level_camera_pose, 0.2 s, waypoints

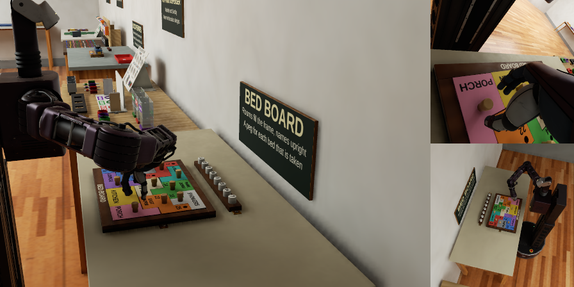R -226 563 1236, 0 100 -1, -81 1 58, 45, tips 13 10 105, 20 68 105, 5 68 105, -9 34 56, -18 33 50. Base. Camera 641, 0 32 95, 100 0 0
R444641559500600499419501558045t500500500i500500500m500500500r500500500l500500500 B500500500

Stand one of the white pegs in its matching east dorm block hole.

R448638567500600500428500569045m500501501
